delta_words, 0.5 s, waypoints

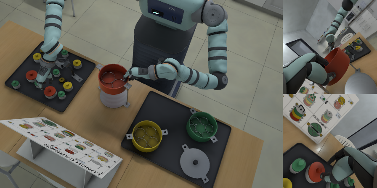R -356 1047 619, 0 100 0, -59 0 -81, 17, tips 13 19 104, 13 60 105, 5 37 62. L 21 967 624, -46 89 2, 89 46 3, 0, tips 13 -36 102, 18 -46 104, 2 -47 104. Base. Camera 1125, 7 87 49, 100 -8 0

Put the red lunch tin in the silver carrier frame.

R right 0 tipaway 0 close 1t500500500i500500500m500500500 L right 1 down 29 near 1 tipaway 0t502479489i499517491m502510494 B500500500
